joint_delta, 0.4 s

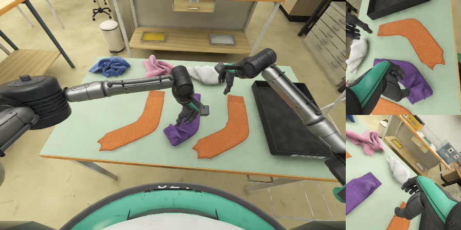R joints 30 41 -31 103 31 -71 30, 535 -218 918, 0 0 -100, 100 7 0, 54, tips 15 12 124, 21 81 126, 4 81 125, -13 82 122, -28 84 109. L joints 67 18 -88 94 62 -74 19, 383 -42 867, -23 36 -90, -48 76 43, 31, tips 15 -24 125, 20 -70 126, 4 -69 126, -12 -70 122, -28 -72 109. Torso joints 327. Base. Head 0 54. Camera 93 0 1370, 54 0 -84, 0 -100 0

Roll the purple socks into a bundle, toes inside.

Rt500499500i500501500m499500500r500500500l500500500 L487597520630450559532499t500500500i500500500m500500500r500500500l500500500 B500500500
